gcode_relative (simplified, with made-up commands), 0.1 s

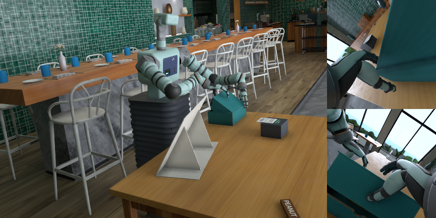R 465 6 149, 28 30 -91, 96 -1 30, 69, tips 13 -3 104, 18 78 105, 4 78 105. L 562 121 64, 8 -11 -99, -57 81 -14, 70, tips 13 2 104, 17 -82 105, 4 -81 105. Base. Camera 1262 -1847 642, -54 80 -26, 84 54 -10

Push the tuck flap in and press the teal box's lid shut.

T1 G91 G1 X-2.3 Y0.3 Z-9.9 A-0.1 B-0.5 C0.1 S53.0
T2 G91 G1 X0.0 Y0.0 Z0.0 A0.0 B0.0 C0.0 S69.7
